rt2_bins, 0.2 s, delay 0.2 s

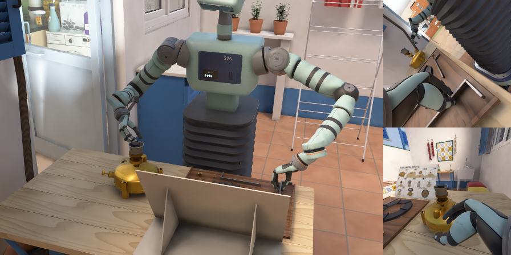R 374 -265 135, 7 74 -67, 100 -8 1, 30, tips 13 18 105, 18 60 105, 4 61 105. L 381 319 25, 6 0 -100, 0 100 0, 1, tips 13 -33 104, 17 -46 105, 3 -46 105. Base. Camera 1697 329 805, -89 -25 -39, -28 96 3

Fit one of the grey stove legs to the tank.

0 135 140 138 123 117 150 163 128 128 128 128 128 128 128 128 128 130 124 149 130 132 137 254 128 128 128 128 128 128 128 128 128 128 128 128
